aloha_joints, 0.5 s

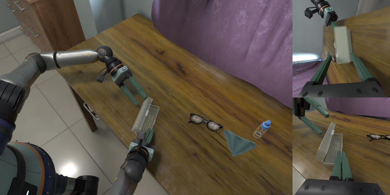R joints 90 -11 -121 66 -42 2 -31, 470 274 770, 21 84 -50, 96 -28 -7, 2. L joints -32 61 37 105 -65 58 -134, 422 390 825, 64 -60 -48, -50 15 -85, 66. Torso joints 197. Camera 488 -105 1508, -5 59 -80, 100 5 -2
[-0.554, 1.071, 0.645, 1.840, -1.126, 1.005, -2.339, 0.82, 1.573, -0.200, -2.110, 1.159, -0.730, 0.043, -0.536, 0.02, 0.197]

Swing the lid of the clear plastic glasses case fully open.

[-0.584, 1.393, 0.663, 1.824, -1.160, 1.105, -1.963, 0.82, 1.573, -0.199, -2.110, 1.159, -0.730, 0.043, -0.536, 0.00, 0.197]
